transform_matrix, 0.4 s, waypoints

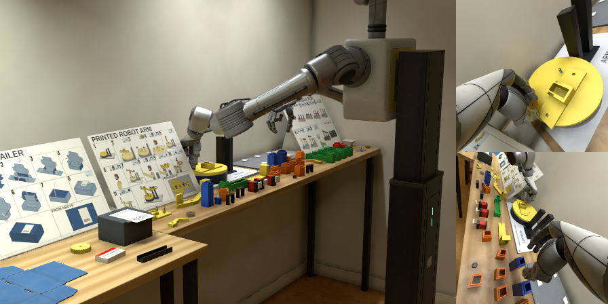R 528 -156 192, 0 0 -100, 67 74 0, 43, tips 14 21 134, 26 80 135, 7 80 135, -11 43 71. L 702 243 86, 0 2 -100, -90 43 1, 18, tips 16 -34 134, 25 -69 135, 7 -69 135, -11 -44 63. Base. Camera -760 2057 604, 57 -80 -20, -82 -58 0
right matrix: -0.745 0.667 -0.003 0.528 0.667 0.745 -0.002 -0.156 0.001 -0.003 -1.000 0.192; gripper: 0.043; thumb: 0.014 0.021 0.134; index: 0.026 0.080 0.135; middle: 0.007 0.080 0.135; ring: -0.011 0.043 0.071
left matrix: -0.427 -0.904 -0.004 0.702 -0.904 0.427 0.016 0.243 -0.012 0.011 -1.000 0.086; gripper: 0.018; thumb: 0.016 -0.034 0.134; index: 0.025 -0.069 0.135; middle: 0.007 -0.069 0.135; ring: -0.011 -0.044 0.063
base: 0.000 0.000 0.000

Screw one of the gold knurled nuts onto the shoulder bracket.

right matrix: -0.745 0.667 -0.003 0.527 0.667 0.745 -0.001 -0.156 0.001 -0.003 -1.000 0.192; middle: 0.007 0.081 0.135
left matrix: -0.638 -0.770 -0.003 0.702 -0.770 0.638 -0.001 0.243 0.002 0.001 -1.000 0.087; gripper: 0.003; thumb: 0.016 -0.046 0.131; index: 0.024 -0.063 0.133; middle: 0.007 -0.060 0.132; ring: -0.011 -0.047 0.060
